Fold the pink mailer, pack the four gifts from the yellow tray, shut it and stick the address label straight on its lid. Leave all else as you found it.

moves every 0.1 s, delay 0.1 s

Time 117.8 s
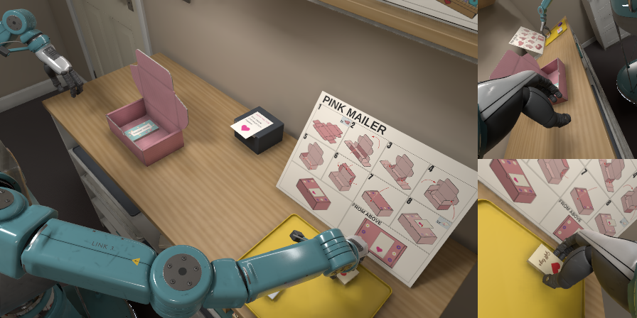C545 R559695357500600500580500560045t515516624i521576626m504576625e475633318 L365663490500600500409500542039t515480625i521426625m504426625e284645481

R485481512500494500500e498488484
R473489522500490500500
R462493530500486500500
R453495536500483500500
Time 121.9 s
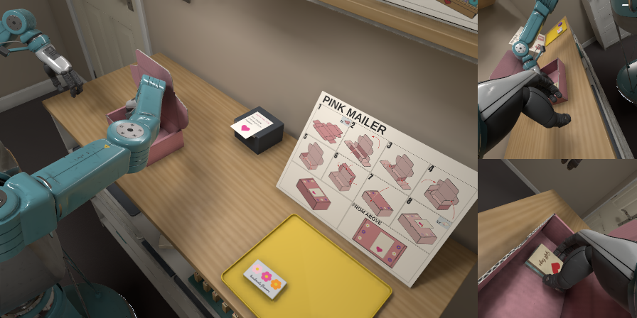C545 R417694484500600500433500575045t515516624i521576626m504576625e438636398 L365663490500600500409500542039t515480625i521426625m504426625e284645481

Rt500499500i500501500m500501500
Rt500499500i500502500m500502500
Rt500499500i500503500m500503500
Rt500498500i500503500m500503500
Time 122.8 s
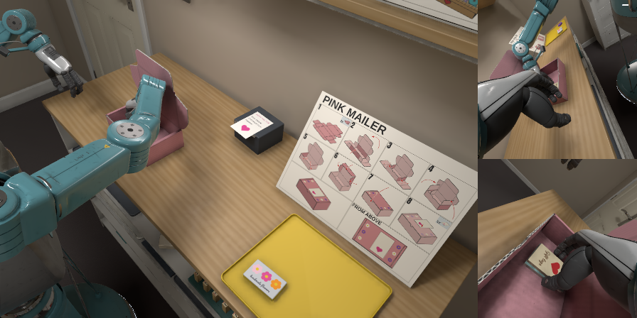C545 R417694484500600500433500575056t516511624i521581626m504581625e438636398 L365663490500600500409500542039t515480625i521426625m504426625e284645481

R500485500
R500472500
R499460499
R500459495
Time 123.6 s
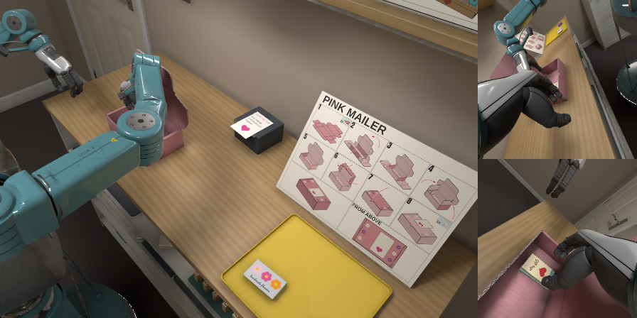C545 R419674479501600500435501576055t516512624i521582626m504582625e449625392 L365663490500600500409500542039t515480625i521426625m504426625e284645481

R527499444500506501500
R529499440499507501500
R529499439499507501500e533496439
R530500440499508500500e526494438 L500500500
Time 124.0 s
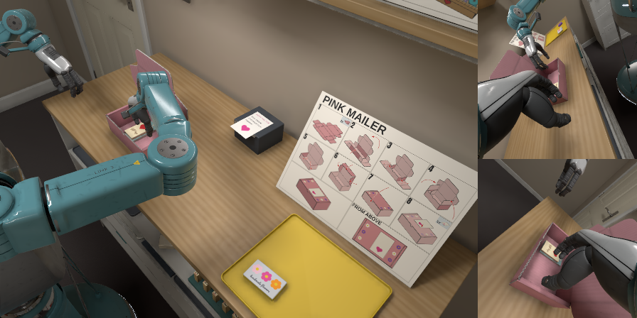C545 R430673456500600501443500582055t516512624i521582626m504582625e469625370 L365663490500600500409500542039t515480625i521426625m504426625e284645481

R533501442499511500500e520496436
R536502444499514501500e514498434
R541504447499518501500e507498434
R544505449499521500500e500497435
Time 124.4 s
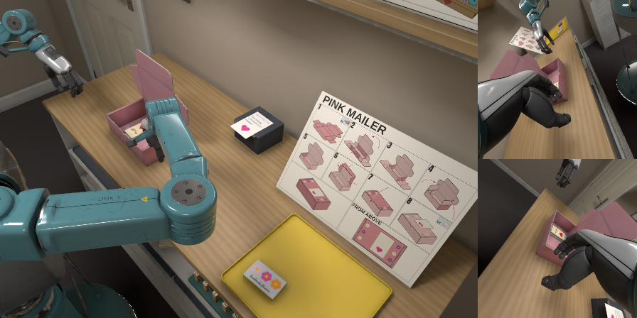C545 R443673431500600501457499590055t516512624i521582626m504582625e478623342 L365663490500600500409500542039t515480625i521426625m504426625e284645481

R544506450499522500500e494498438
R544506450499522500500e490496440
R544506450499521500500 Le499498501
R544505450500521500500
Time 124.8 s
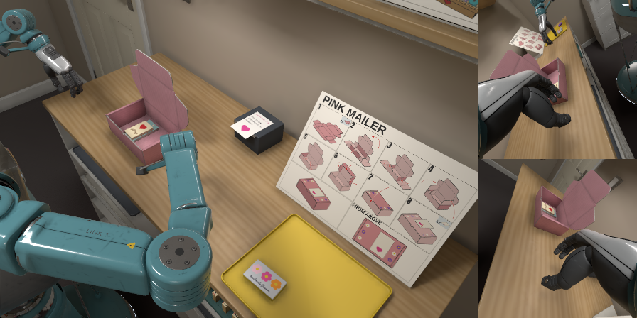C545 R462676409500600500488500599055t516512624i521582626m504582625e476621314 L365663490500600500409500542039t515480625i521426625m504426625e284645481

R544506450499522500500
R544506450499522500500
R544506450499522499500
R544505450500522499500
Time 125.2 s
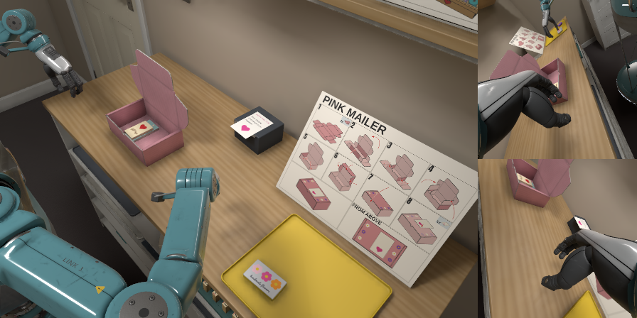C545 R478678390499600500516500599055t516512624i521582626m504582625e467620293 L365663490500600500409500542039t515480625i521426625m504426625e284644481

R544505450500522500500
R544505451500521500500
R543506452499521500500
R537505458499519500500
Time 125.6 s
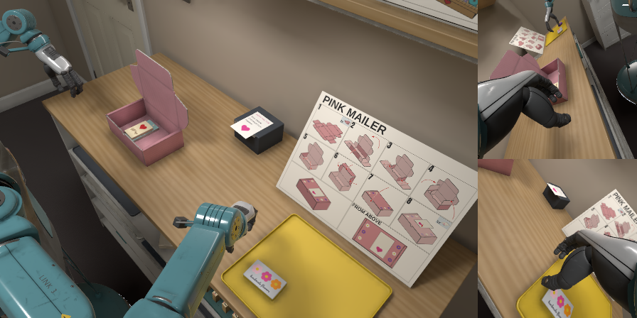C545 R500680366500600501550500587055t516512624i521582626m504582625e458617281 L365663490500600500409500542039t515480625i521426625m504426625e284644481

R528503468499514499500
R517502480500509499500
R507501492
hold
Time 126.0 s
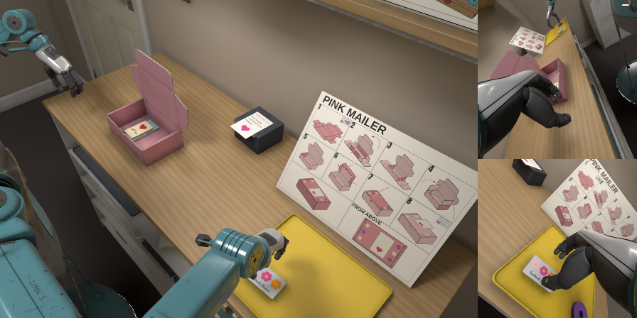C545 R512682352500600500568500574055t516512624i521582626m504582625e454616278 L365663490500600500409500542039t515480625i521426625m504426625e284644481

hold
hold
R500500500
R500503500t499495500i500505500m500506500
R500509500t499491500i500509500m500509500
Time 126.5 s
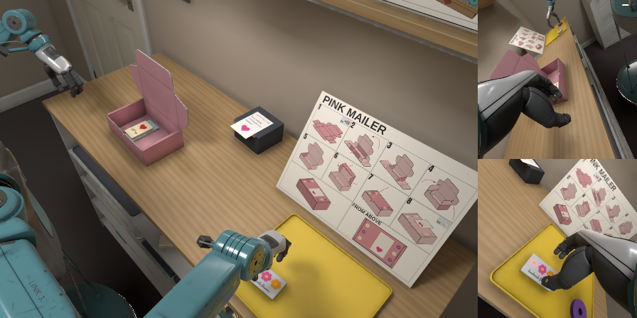C545 R513682352500600500568500573056t516512624i521582626m504582625e454616278 L365663490500600500409500542039t515480625i521426625m504426625e284644481

R500515501500499500500
R500518501t500495500
R501518501
R501516500
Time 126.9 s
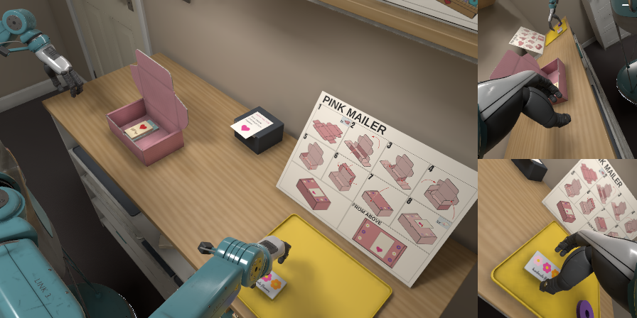C545 R513688352500600500568500574073t515503624i522590626m504590625e455616279 L365663490500600500409500542039t515480625i521426625m504426625e284644481

R500514500
R499512500
R500511500
R500510500
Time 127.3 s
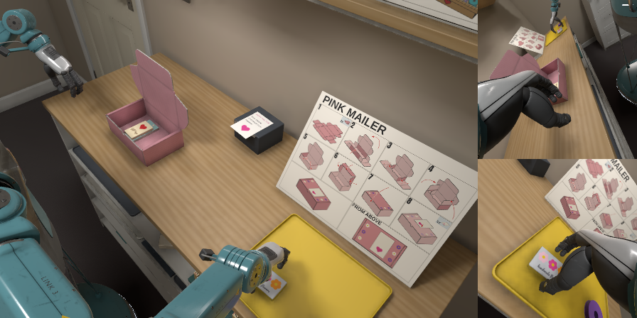C545 R513694352500600500568500574073t515503624i522590626m504590625e457618280 L365663490500600500409500542039t515480625i521426625m504426625e284644481

R500508500
hold
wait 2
Rt500505500i500496500m500495500
hold
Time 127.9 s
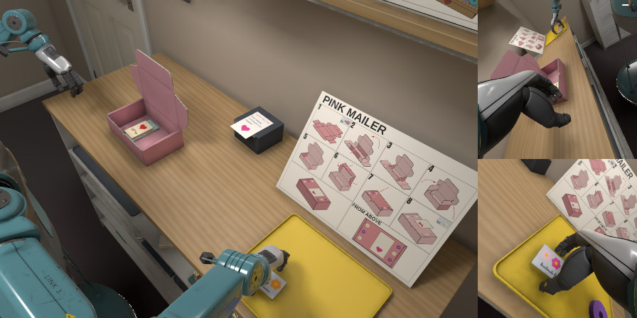C545 R513697352500600500568500574073t515503624i522590626m504590625e458618281 L365663490500600500409500542039t515480625i521426625m504426625e284644481

Rm500495500
Rt500504500i500496500m500495500
Rt500504500i500496500m500495500
Rt500504500i500496500m500495500
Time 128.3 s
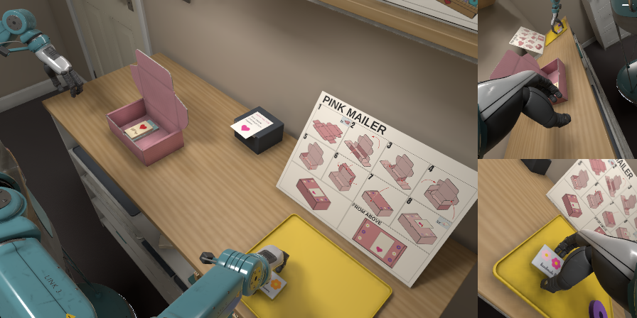C545 R513697352500600500568500574063t515508624i521586626m504585625e458618281 L365663490500600500409500542039t515480625i521426625m504426625e284644481

Rt500504500i500496500m500495500
Rt500504500i500495500m500495500
Rt500504500m500495500
Rt500499500i500495500m500500499
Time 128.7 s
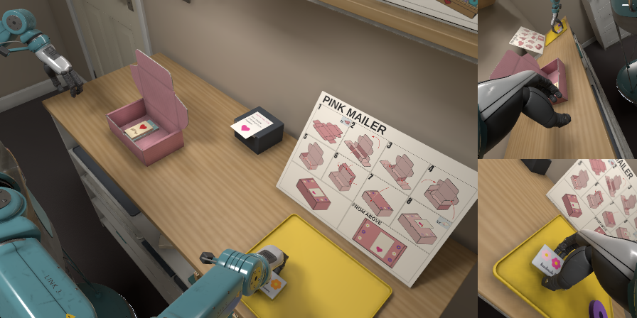C545 R513697352500600500568500574054t515512624i521581626m504580625e458618281 L365663490500600500409500542039t515480625i521426625m504426625e284644481

Ri500495500m500501500
Rt500505500i500497500m500498500
Rt501513499i499495499m500495500
Rt501518498i499492499m500494499
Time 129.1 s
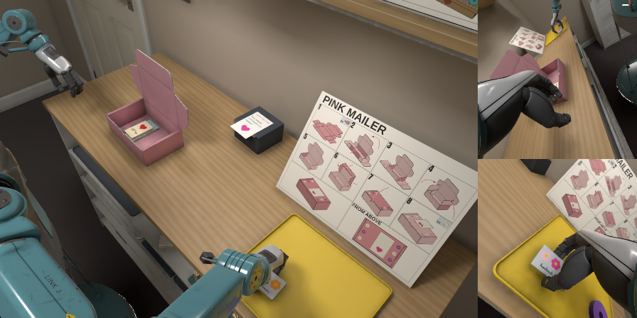C545 R513697352500600500568500574054t515510625i521578626m504579625e458618281 L365663490500600500409500542039t515480625i521426625m504426625e284644481

Rt501516498
Rt501516498i500490499m500493499
Ri500490498
hold
hold
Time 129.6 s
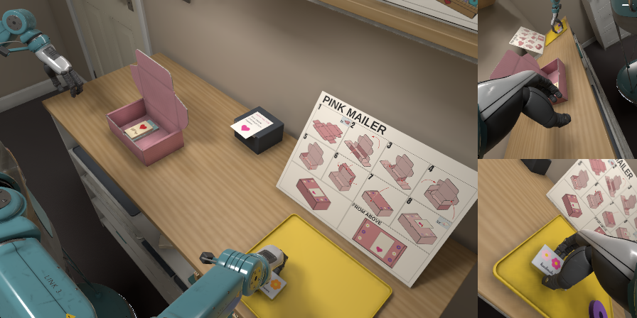C545 R513697352500600500568500574050t516513624i521578626m504578626e458618281 L365663490500600500409500542039t515480625i521426625m504426625e284644481

R500488500
R499476502500499500500
R494475507500497500500
R488481514499494500500
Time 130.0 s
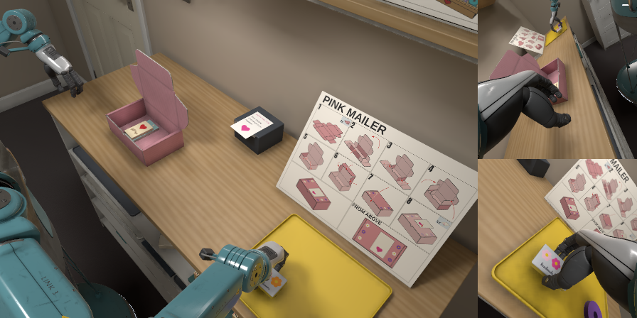C545 R513692352500600500567500574050t516513624i521578625m504578626e456617280 L365663490500600500409500542039t515480625i521426625m504426625e284644481

R478488526500489500500
R469492537500485501500
R463493545500482501500
R460493548500480500500
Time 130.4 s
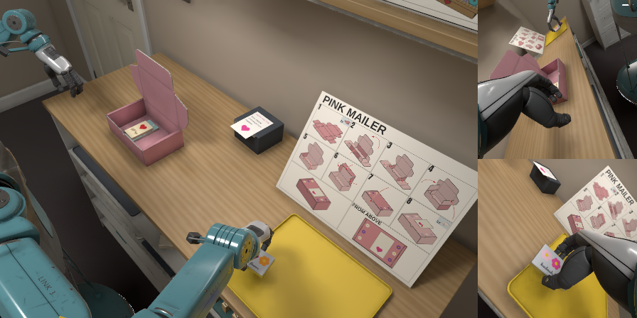C545 R504686363500600500555500583050t516513624i521578625m504578626e458617281 L365663490500600500409500542039t515480625i521426625m504426625e284644481

R458493549500479500500t499516498e519506523
R458493549500479500500e521504529
R459492550500479500500
R458493549500479501500
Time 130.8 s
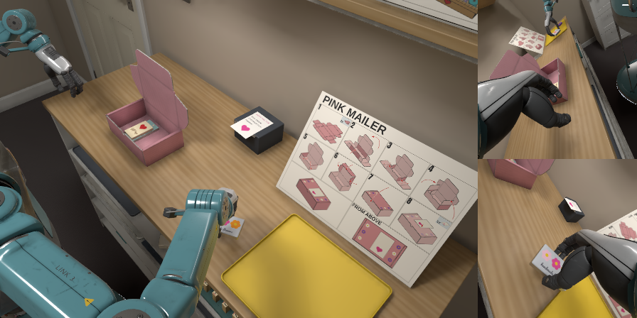C545 R486683384500600500528500596050t515513624i521578625m504578626e466620291 L365663490500600500409500542039t515480625i521426625m504426625e284644481

R458492550501479501500
R458492549501479500500
R458492549500480500500
R458492550500480500500e513501557
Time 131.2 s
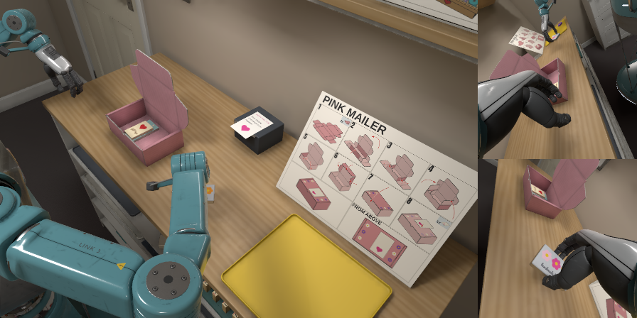C545 R468679405500600500496500600050t515513624i521578625m504578626e474622309 L365663490500600500409500542039t515480625i521426625m504426625e284644481

R459493550500479500500e508500559
R459493549501479501500e503500560
R460493549501481501500
R464494551500482500500
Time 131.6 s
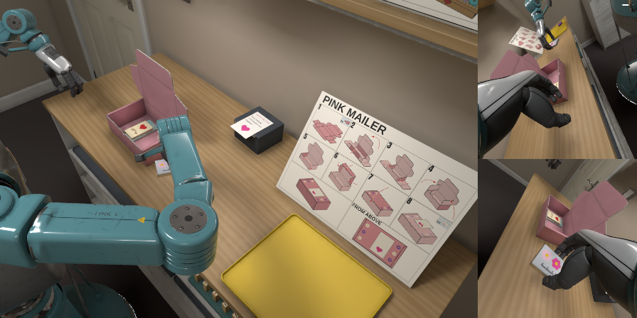C545 R450676426500600500466500594050t514513624i521578625m504578626e478623335 L365663490500600500409500542039t515480625i521426625m504426625e284644481

R470495553500484500500
R475498554501486500500
R479500554501488500500
R481501551501490500500t502516498i500491499m500493498e471502553
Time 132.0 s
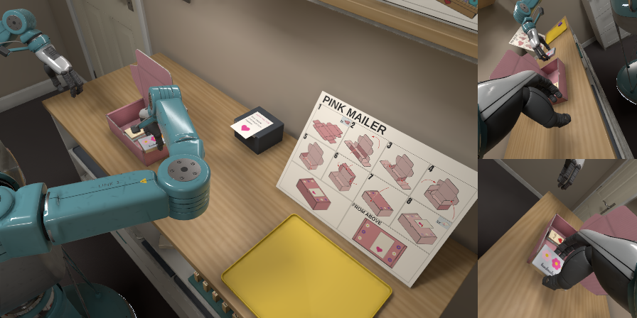C545 R437674449500600499444501583050t514513624i521578625m504578626e472625362 L365663490500600500409500542039t515480625i521426625m504426625e284644481

R485505541501492500500
R490511530501494499500
R496523516
R499533507
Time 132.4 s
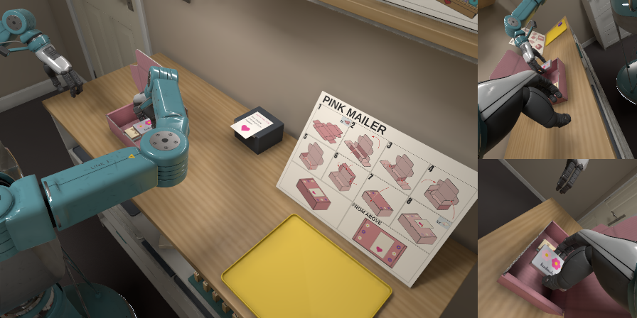C545 R430677467500600499434500575050t516513624i521578625m504578625e461627381 L365663490500600500409500542039t515480625i521426625m504426625e284644481

R501539502501500500500
R501538501
R501530500
R500520500
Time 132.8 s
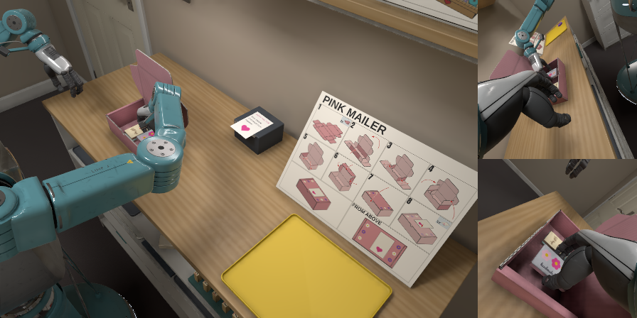C545 R430692469500600500433500574050t516513624i521578625m504578625e457635383 L365663490500600500409500542039t515480625i521426625m504426625e284644481

R500509499
hold
R500501500t499516498
hold
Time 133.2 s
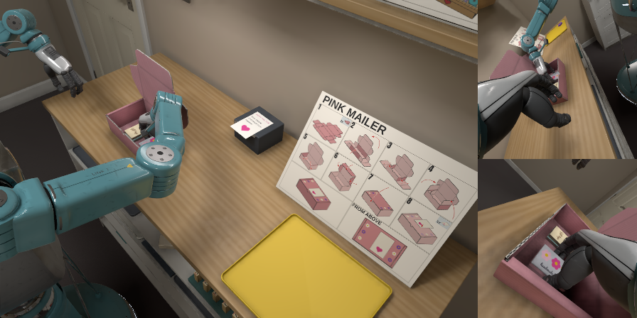C545 R430697469500600500433500575050t516513624i521578625m504577625e456638383 L365663490500600500409500542039t515480625i521426625m504426625e284644481

Rt499512499i500493499m500495499
Rt500504500i500498500m500498500
Rt500499500i500501500m500501500
Rt500499500i500502500m500502500
Rt500499500i500502500m500502500
Rt500498500i500503500m500503500
Rt500496500i500504500m500504500
Ri500504500m500505500
Rt500496500i500504500
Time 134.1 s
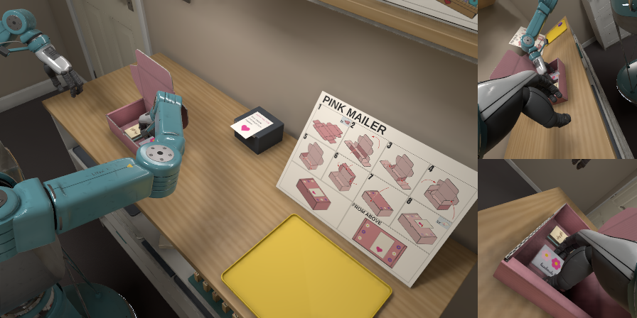C545 R430697469500600500433500575055t515510625i521580625m504580625e455638383 L365663490500600500409500542039t515480625i521426625m504426625e284644481

Rm500503500
R500499500e502496501
R500490500t500501500
R500478500t500504500i500497500m500499500
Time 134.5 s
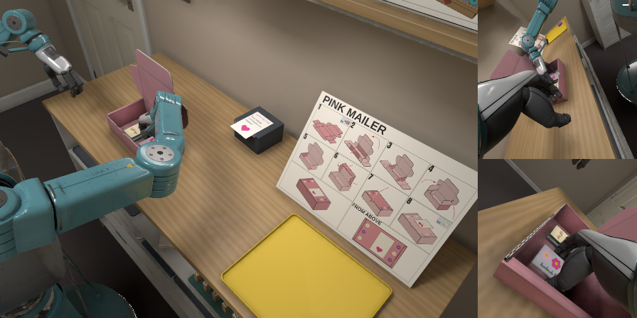C545 R430697469500600500433500574063t515506625i521585625m504584625e456638383 L365663490500600500409500542039t515480625i521426625m504426625e284644481

R500465500t500509500i500494500m500497500
R500457499t500501500i500499500m501500500
R501459495t499500500i500502500
R503467489499501500500e512480490
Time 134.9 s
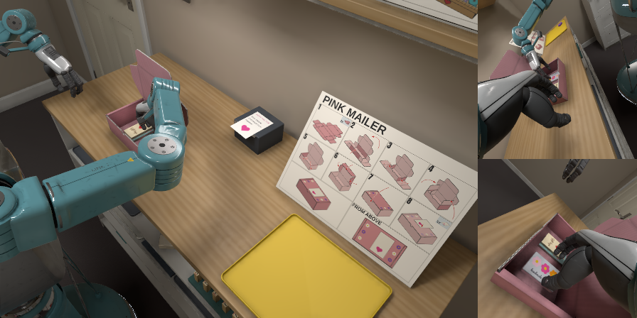C545 R430684469500600500433500575055t516512625i521581625m504583625e459631382 L365663490500600500409500542039t515480625i521426625m504426625e284644481

R507480478499503500500t500499500e518485480
R510490466500505500500e525491466
R514496452500506501500e529495452
R518498443500507501500
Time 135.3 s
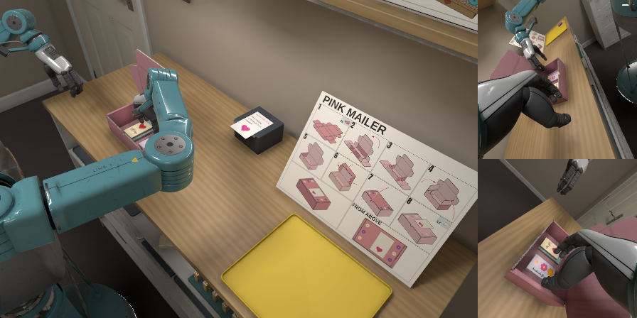C545 R432674459501600500437500577060t515510625i521584625m505584625e467625373 L365663490500600500409500542039t515480625i521426625m504426625e284644481

R522499439500508500500
R526501440499509500500
R533502444499510501500e511497437
R539503448499510501500e505496438
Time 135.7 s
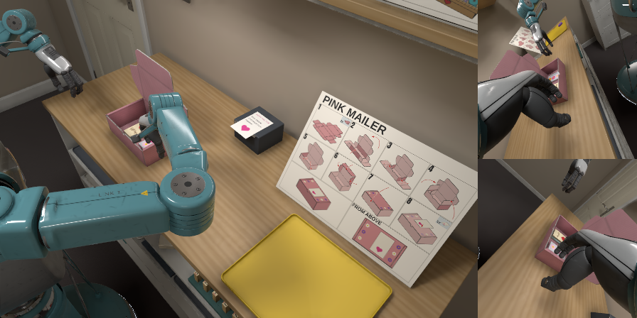C545 R441673434501600501446500584060t515510625i521584625m505584625e477623347 L365663490500600500409500542039t515480625i521426625m504426625e284644481

R542504450499511500500e499497440
R543505450499511500500e494498442
R543505450499511500500e490497445
R543504451499511500500
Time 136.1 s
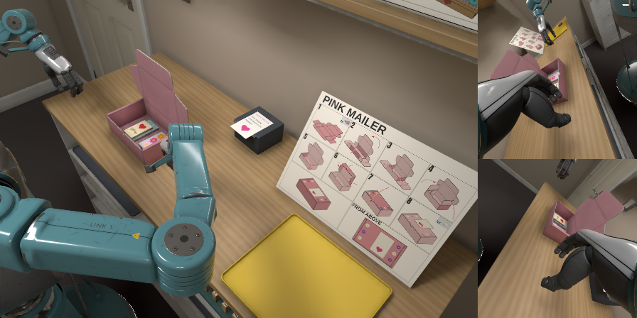C545 R459675412500600501461500592060t515510625i521584625m505584625e477622320 L365663490500600500409500542039t515480625i521426625m504426625e284644481

R543503451499511500500
R543504451500511500500
R542505451500511500500
R542504451499511500500
